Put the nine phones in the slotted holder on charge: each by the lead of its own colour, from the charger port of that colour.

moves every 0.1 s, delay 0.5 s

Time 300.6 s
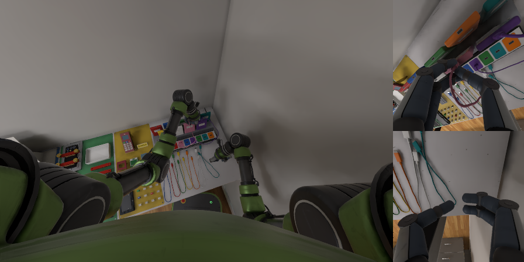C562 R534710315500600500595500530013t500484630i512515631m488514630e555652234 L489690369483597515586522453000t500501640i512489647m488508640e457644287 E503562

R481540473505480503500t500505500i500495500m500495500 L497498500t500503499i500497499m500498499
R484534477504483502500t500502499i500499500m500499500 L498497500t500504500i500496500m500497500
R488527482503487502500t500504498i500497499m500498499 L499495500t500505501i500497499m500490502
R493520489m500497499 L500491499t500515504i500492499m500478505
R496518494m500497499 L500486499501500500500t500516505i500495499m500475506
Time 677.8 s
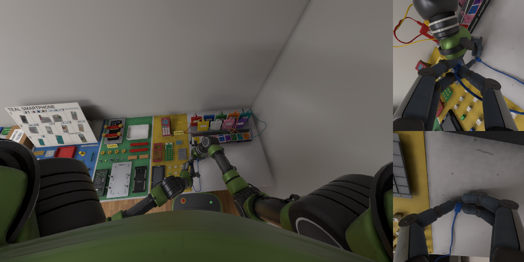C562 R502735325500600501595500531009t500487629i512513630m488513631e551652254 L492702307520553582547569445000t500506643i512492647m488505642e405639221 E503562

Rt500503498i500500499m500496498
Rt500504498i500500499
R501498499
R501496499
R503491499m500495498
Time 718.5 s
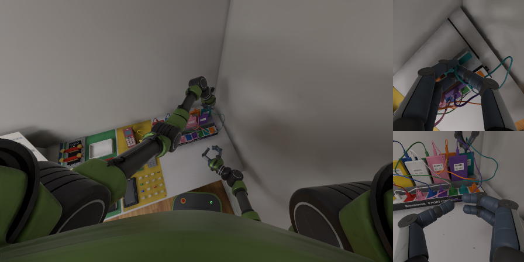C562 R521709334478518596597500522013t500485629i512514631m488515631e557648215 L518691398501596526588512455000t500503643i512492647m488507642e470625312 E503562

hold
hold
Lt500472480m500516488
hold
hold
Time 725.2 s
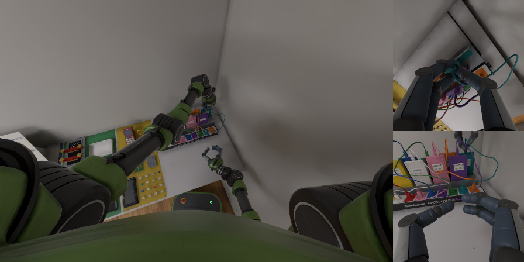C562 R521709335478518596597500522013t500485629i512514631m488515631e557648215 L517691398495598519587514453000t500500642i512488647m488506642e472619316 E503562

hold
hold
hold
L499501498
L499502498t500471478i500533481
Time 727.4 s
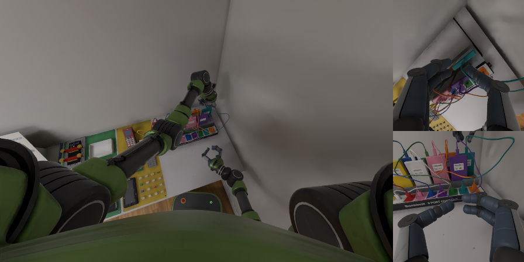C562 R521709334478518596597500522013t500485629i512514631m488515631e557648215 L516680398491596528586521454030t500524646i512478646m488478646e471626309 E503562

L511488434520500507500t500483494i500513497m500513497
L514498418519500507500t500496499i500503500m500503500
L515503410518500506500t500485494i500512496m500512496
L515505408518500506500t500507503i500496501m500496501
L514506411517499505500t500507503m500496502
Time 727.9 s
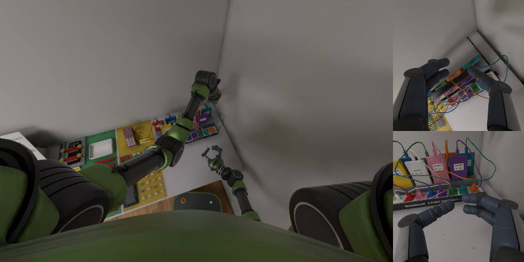C562 R521709335478518596597500522013t500485629i512514631m488515631e557648215 L517662394483581556583542464031t500525646i512476646m488476646e471637295 E503562

L511505426514500504500
L508504445510500503500
L505502467506500502500m500499500
Li500499501
L501501493
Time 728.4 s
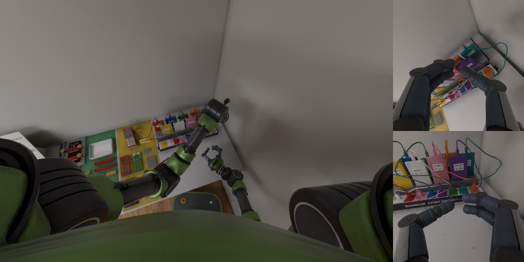C562 R521709335478518596597500522013t500485629i512514631m488515631e557648216 L522661364476563574579557477013t500514643i512485645m488484644e463649268 E503562

hold
hold
hold
hold
L499499499
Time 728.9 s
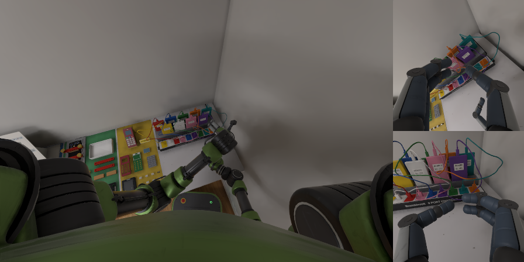C562 R521709335478518596597500522013t500485629i512514631m488515631e557648216 L525662346474553581577562483025t500522646i512479646m488479647e458651259 E503562

hold
L499500499
hold
hold
hold
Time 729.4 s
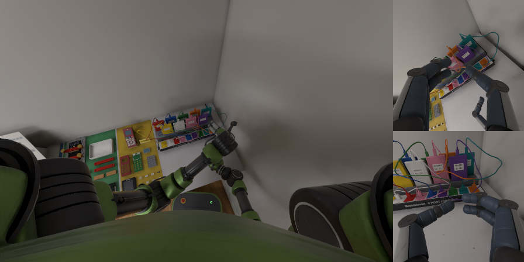C562 R521709335478518596597500522013t500485629i512514631m488515631e557648216 L525662346474553580577562484025t500522646i512479647m488479647e458651259 E503562

hold
hold
hold
hold
hold
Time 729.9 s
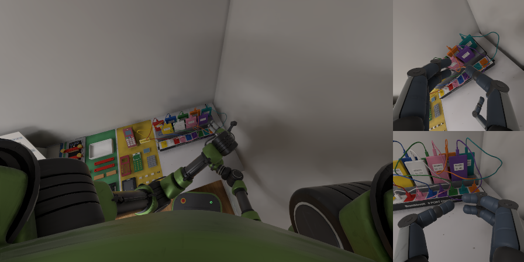C562 R521709335478518596597500522013t500485629i512514631m488515631e557648216 L525662346474553580577562484025t500522646i512479647m488479647e458651259 E503562

done
